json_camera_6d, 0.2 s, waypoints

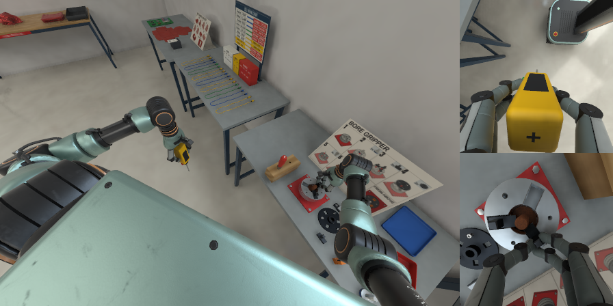R 470 159 787, -4 49 87, 4 -87 49, 0, tips 0 -9 144, 12 12 146, -12 1 143. L -207 7 657, 0 56 83, -43 75 -50, 36, tips 0 26 145, 12 -27 146, -12 -27 146. Base. Camera 830, 0 -55 -83
{"right": {"position": [0.470, 0.159, 0.787], "rotation": [-0.998, -0.059, -0.016, 0.044, -0.872, 0.488], "gripper": 0.000, "thumb": [0.000, -0.009, 0.144], "index": [0.012, 0.012, 0.146], "middle": [-0.012, 0.001, 0.143]}, "left": {"position": [-0.207, 0.007, 0.657], "rotation": [0.901, 0.357, -0.245, -0.433, 0.750, -0.500], "gripper": 0.036, "thumb": [0.000, 0.026, 0.145], "index": [0.012, -0.027, 0.146], "middle": [-0.012, -0.027, 0.146]}, "base": [0.000, 0.000, 0.000]}

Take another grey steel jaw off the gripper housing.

{"right": {"position": [0.470, 0.157, 0.784], "rotation": [-0.998, -0.059, -0.015, 0.044, -0.872, 0.488], "gripper": 0.000, "thumb": [0.000, 0.001, 0.139], "index": [0.012, 0.000, 0.142], "middle": [-0.012, -0.002, 0.142]}, "left": {"position": [-0.207, 0.006, 0.656], "rotation": [0.901, 0.358, -0.244, -0.433, 0.750, -0.500], "gripper": 0.021, "thumb": [0.000, 0.001, 0.136], "index": [0.012, -0.006, 0.140], "middle": [-0.012, -0.007, 0.140]}, "base": [0.000, 0.000, 0.000]}
